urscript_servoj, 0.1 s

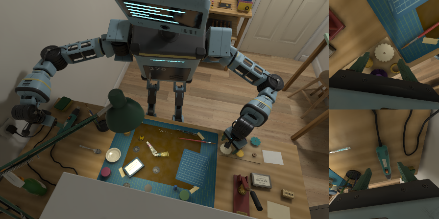R joints 103 74 -83 76 -89 99 13, 428 -575 883, -27 5 -96, -19 -98 1, 74. L joints 78 65 -60 109 -107 89 -17, 454 365 826, 0 0 -100, -84 -55 0, 80. Torso joints 409. Base. Camera 880 13 1760, -56 -1 -83, -6 100 3
servoj([1.7986, 1.2992, -1.4415, 1.3318, -1.5518, 1.7352, 0.2269]) # right
rq_move(84) # right
servoj([1.3528, 1.1309, -1.0555, 1.9020, -1.8624, 1.5496, -0.2916]) # left
rq_move(69) # left
set_torso([0.409])
set_base([0.000, 0.000, 0.0000])

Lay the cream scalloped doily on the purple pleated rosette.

servoj([1.3269, 1.1183, -1.0674, 1.8854, -1.8894, 1.5183, -0.2939]) # left
